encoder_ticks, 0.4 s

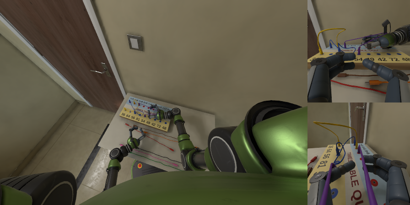R joints 8 -4 82 79 -89 -13, 527 -66 79, 72 68 -15, 69 -71 13, 14, tips 0 -16 130, 12 15 131, -12 15 131. L joints -6 -32 99 95 -63 -26, 378 39 88, 87 -48 -3, -48 -87 -12, 14, tips 0 17 129, 12 -15 130, -12 -15 130. Torso joints 627. Base. Camera 101 -13 858, 52 -12 -84, -22 -98 0
2139,1999,2981,2942,1033,1900,14,0,-16,130,12,15,131,-12,15,131,1983,1686,3178,3128,1332,1748,14,0,17,129,12,-15,130,-12,-15,130,627,0,0,2048

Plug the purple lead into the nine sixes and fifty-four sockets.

2101,2003,3012,2847,1110,1940,14,0,-16,130,12,15,131,-12,15,131,1982,1687,3177,3129,1333,1747,15,0,17,129,12,-15,131,-12,-15,130,627,0,0,2047
